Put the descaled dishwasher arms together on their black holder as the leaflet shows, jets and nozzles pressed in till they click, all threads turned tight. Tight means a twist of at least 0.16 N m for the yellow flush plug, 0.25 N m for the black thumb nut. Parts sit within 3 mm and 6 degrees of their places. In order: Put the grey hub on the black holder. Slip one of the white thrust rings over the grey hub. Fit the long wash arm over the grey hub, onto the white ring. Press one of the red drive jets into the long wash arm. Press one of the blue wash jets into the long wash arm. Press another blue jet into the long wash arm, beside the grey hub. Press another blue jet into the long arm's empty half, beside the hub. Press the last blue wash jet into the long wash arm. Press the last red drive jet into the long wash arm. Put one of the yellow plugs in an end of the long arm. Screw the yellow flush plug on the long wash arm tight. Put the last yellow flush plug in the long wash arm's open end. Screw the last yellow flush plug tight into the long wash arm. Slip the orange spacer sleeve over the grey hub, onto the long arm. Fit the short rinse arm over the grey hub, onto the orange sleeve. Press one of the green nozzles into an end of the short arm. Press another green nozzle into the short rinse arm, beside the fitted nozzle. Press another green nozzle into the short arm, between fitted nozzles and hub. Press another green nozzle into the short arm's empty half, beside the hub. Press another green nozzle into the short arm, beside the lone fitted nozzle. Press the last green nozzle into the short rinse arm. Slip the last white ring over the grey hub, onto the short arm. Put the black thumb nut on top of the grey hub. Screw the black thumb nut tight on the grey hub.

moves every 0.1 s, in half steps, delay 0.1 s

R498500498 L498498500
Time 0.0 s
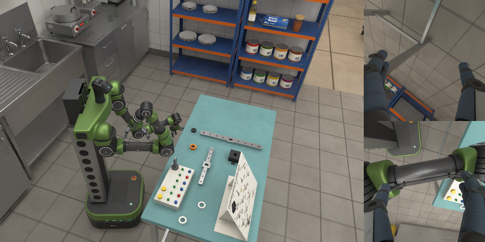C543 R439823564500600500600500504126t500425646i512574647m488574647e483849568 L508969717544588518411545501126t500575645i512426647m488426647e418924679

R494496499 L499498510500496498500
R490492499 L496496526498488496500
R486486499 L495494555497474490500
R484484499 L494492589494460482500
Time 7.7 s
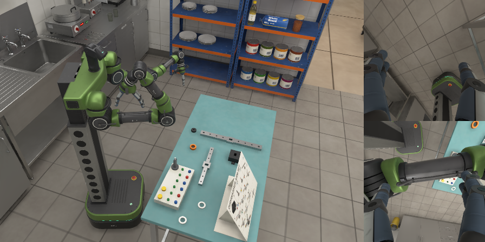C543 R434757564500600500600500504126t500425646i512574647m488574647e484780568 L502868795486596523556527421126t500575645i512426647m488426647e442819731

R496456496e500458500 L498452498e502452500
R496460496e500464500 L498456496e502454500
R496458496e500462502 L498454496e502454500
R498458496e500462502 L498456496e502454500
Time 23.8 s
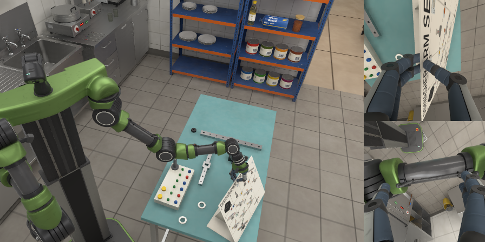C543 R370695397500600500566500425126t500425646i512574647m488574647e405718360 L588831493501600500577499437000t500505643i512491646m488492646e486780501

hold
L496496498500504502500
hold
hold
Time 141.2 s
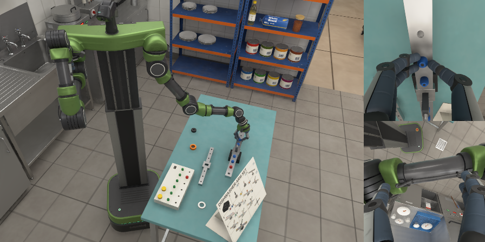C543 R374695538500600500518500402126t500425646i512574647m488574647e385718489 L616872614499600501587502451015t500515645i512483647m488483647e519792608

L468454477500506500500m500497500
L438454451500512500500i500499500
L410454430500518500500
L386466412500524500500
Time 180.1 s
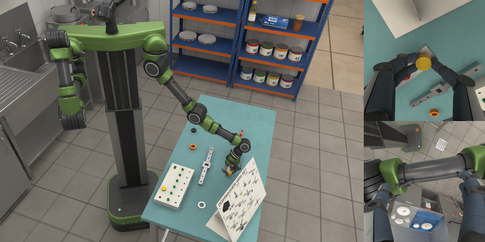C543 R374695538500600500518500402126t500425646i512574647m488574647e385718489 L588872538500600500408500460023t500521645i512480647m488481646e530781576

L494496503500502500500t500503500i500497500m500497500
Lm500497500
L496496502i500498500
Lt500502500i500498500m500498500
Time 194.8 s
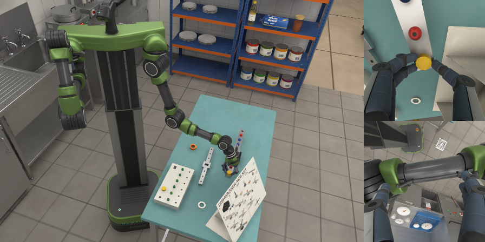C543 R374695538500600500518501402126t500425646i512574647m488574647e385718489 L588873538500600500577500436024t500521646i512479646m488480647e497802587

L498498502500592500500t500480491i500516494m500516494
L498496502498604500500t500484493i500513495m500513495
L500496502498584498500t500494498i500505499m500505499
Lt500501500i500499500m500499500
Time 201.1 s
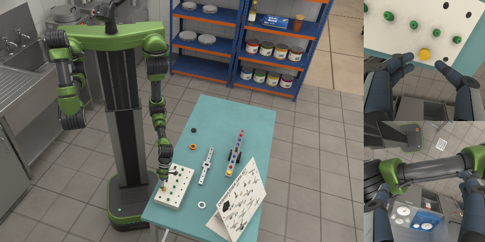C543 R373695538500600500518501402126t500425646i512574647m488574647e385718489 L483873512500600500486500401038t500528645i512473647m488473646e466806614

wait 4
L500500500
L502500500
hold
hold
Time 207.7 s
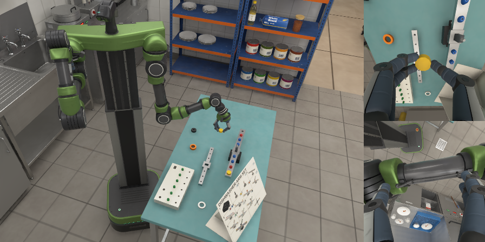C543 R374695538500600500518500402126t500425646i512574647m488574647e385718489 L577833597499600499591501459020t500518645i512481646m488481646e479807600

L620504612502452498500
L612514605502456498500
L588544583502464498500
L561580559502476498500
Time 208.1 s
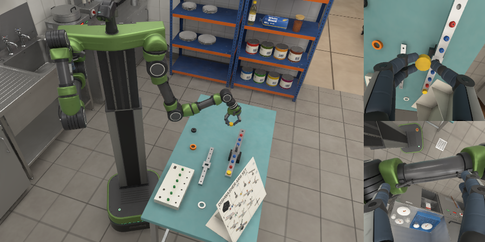C543 R374695538500600500518500402126t500425646i512574647m488574647e385718489 L596834614499600499599501484020t500518645i512481646m488481646e496803604

L533618533502486498500
L514638517
L503628506
L498604500
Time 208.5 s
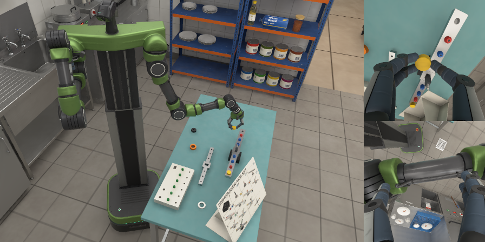C543 R374695538500600500518500402126t500425646i512574647m488574647e385718489 L602852620499600500600501492020t500518645i512481646m488481646e501802606

L498564500
hold
hold
hold
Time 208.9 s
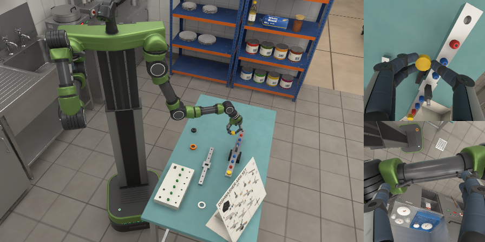C543 R374695538500600500518501402126t500425646i512574647m488574647e385718489 L602862620499600500600501492020t500518645i512481646m488481646e500802606

hold
hold
hold
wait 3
B497501499
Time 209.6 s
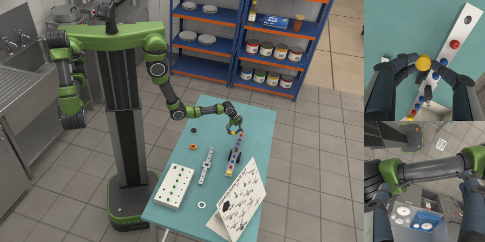C543 R374695538500600500518501402126t500425646i512574647m488574647e385718489 L602862620500600500600500492020t500518645i512481646m488481646e500802606

L496498500 B490505494
L496498502 B479510488
B468515481
B458519476
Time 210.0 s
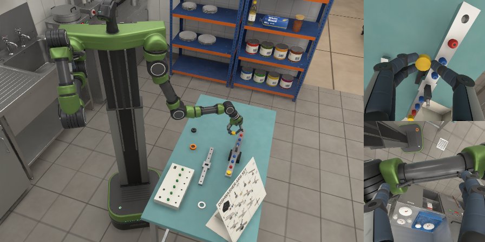C543 R373695543500600501516501401126t500425646i512574647m488574647e384718494 L604862620500600501600500490020t500518645i512481646m488481646e501802609

B450524471
B444527468
B441528465
B439529464
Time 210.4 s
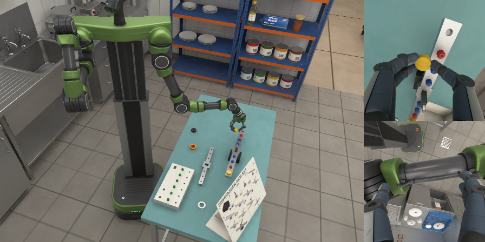C543 R374695573500600500507500400126t500425646i512574647m488574647e381717518 L610862628500600500598500482020t500518645i512481646m488481646e506802623

B440529465
B444527467
Lt500487495m500513495 B449524470
B456521474
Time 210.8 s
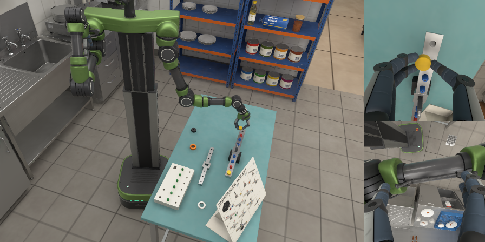C543 R379695602500600500497500400126t500425646i512574647m488574647e379718548 L619863634500600500596500472020t500518645i512481646m488481646e515802639

B465517479
B475511485
B486506492
hold
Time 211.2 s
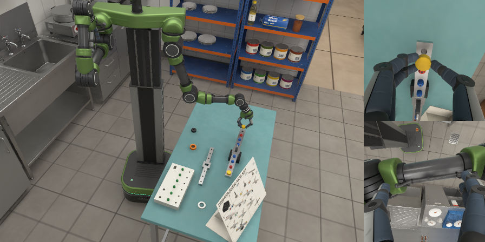C543 R383694620500600500492500400126t500425646i512574647m488574647e379718566 L624863637499600500594500466020t500519645i512482646m488482646e521802649

hold
hold
hold
hold
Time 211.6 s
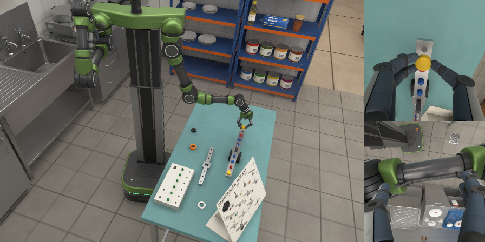C543 R381695617500600501492501400126t500425646i512574647m488574647e379718568 L623862636500600501594500466020t500519645i512482646m488482646e521802650

hold
hold
hold
hold
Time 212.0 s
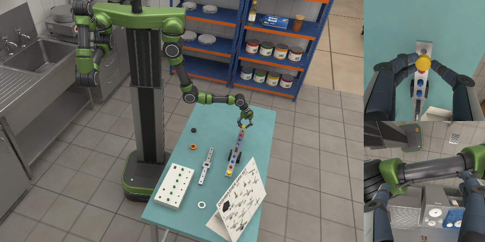C543 R383695619500600500492500400126t500425646i512574647m488574647e380718568 L624863637500600500594500466020t500519645i512482646m488482646e522802650

hold
hold
hold
hold
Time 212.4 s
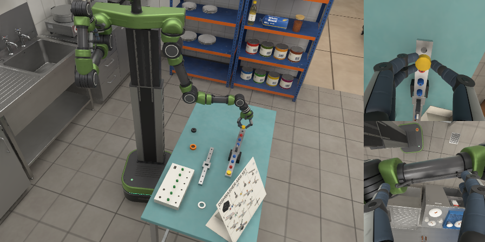C543 R382695618500600501492501400126t500425646i512574647m488574647e380718568 L624862636500600500594500466020t500519645i512482646m488482646e521802650

L501510506
L499522508
L499538510502500502500
L501544512
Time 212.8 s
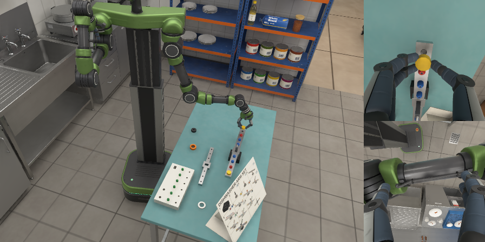C543 R382695619500600500492500400126t500425646i512574647m488574647e380718568 L624865637499600500594501466020t500519645i512482646m488482646e522802650

L501540510
L501528508
L498516504
hold
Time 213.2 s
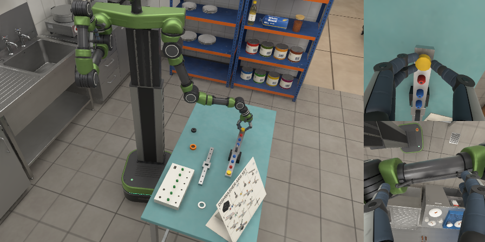C543 R382695618500600501492501400126t500425646i512574647m488574647e380718568 L624871638499600501594502466020t500519645i512482646m488482646e523801650

hold
hold
L498498502500540500500
L498500502500582500500
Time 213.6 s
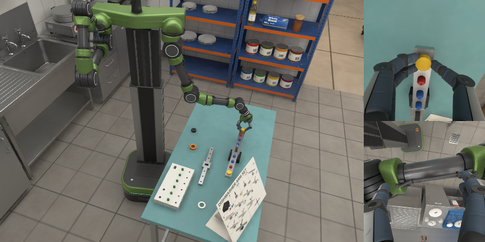C543 R382695618500600500492500400126t500425646i512574647m488574647e380718568 L624871638499600501594502466020t500519645i512482646m488482646e523801650

L498500500500618500500
L500498500498636500500
L500496500498644498500
L500496500496646498500
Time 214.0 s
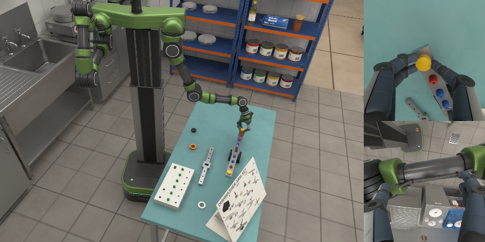C543 R382695618500600501492501400126t500425646i512574647m488574647e380718568 L624872638499600503557503418020t500519645i512482646m488482646e528799652

L498496500496648500500
L498496500498648502500
L496496500498648502500
L496496502498644502500t500489497i500511496m500510497
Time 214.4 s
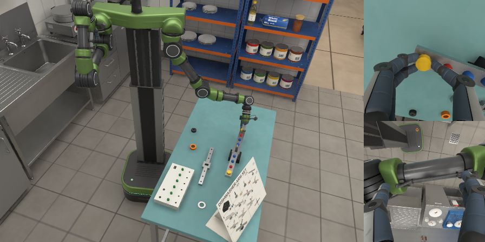C543 R382695618500600501492501400126t500425646i512574647m488574647e380718568 L624872638502600503480503402020t500519645i512482646m488482646e542792653

L494496503498610502500t500495499i500505499m500504499
Lt500501500i500499500m500499500
Lt500502500i500498500m500498500
L496496500500506502500t500503500i500497500m500497500
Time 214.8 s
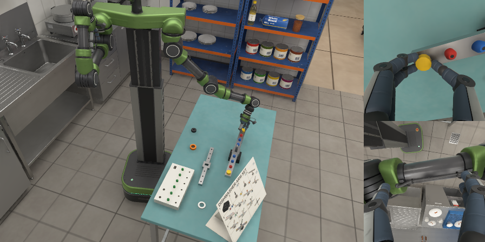C543 R382695618500600501492500400126t500425646i512574647m488574647e380718568 L624872638502600500430502428023t500520645i512480646m488481646e555782652

L498496502500466502500t500503500i500497500m500496500
L500498502500418502500i500497500m500497500
L498498504500378502500t500502500
L498496502498360500500t500502500i500498500m500499500
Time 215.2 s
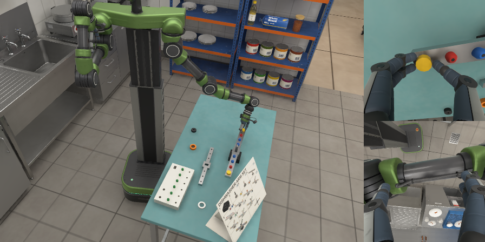C543 R382695618500600501492501400126t500425646i512574647m488574647e379718568 L624872638501600502448502415029t500524645i512477646m488477646e553783652

L498496502498352498500t500502500i500498500m500499500
L498496502498350498500m500498500
L498496502498350498500
L498496500498352496500
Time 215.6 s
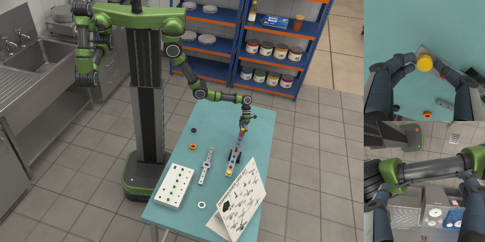C543 R382695618500600500492500400126t500425646i512574647m488574647e380718568 L624872638499600502526502403033t500526645i512475646m488475646e538795653

L498496500498356496500
L500496500497362494500
L502496500497388494500t500496500i500505500m500504500
L502496502499428494500
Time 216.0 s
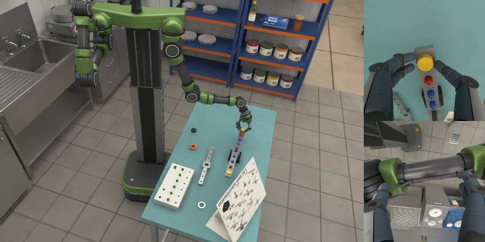C543 R382695618500600501492501400126t500425646i512574647m488574647e380718568 L624872638498600500587502451034t500526645i512475646m488475646e525801651

L500496502500464496500t500496500i500505500
Lt500496500i500504500m500504500
L498498502500516500500t500499500i500501500m500499500
L498498502500556500500t500491497i500507498m500506499
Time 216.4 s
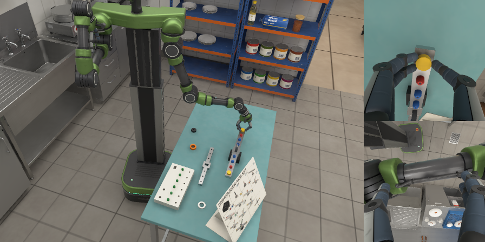C543 R382695618500600501492500400126t500425646i512574647m488574647e380718568 L624871638500600500596500472024t500521645i512480647m488479646e522802650

L498498502500594500500t500484493i500513495m500512496
L498500502500622500500t500488495i500510496m500509497
L500498500498638498500t500488495i500511496m500509497
L500496500498648498500t500486495i500513496m500511497
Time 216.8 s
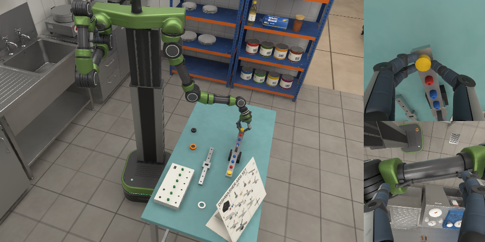C543 R382695618500600501492500400126t500425646i512574647m488574647e380718568 L624872638499600501571502430020t500519644i512482646m488481646e526800652

L500496500496650498500t500483493i500515495m500513496
L500496502496652500500t500480491i500517493m500516494
L498496502496652502500t500479491i500517493
L498494502498652502500t500480491
